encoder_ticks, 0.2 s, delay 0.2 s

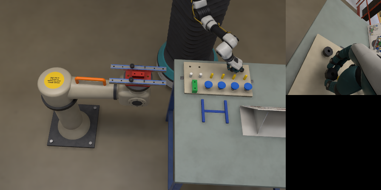R joints 32 1 75 30 -83 -50, 573 -154 903, 0 0 -100, 61 79 0, 22, tips 15 27 124, 24 63 125, 6 65 125, -10 40 62, -21 40 56. Torso joints 441. Base. Camera 1231 -1180 2524, -41 24 -88, 47 88 2
2415,2061,2898,2388,1103,1478,22,15,27,124,24,63,125,6,65,125,-10,40,62,-21,40,56,441,0,0,2048

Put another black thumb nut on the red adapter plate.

2256,2152,3156,2307,1132,1821,6,17,43,119,22,54,123,6,58,122,-10,40,59,-21,41,53,441,0,0,2048
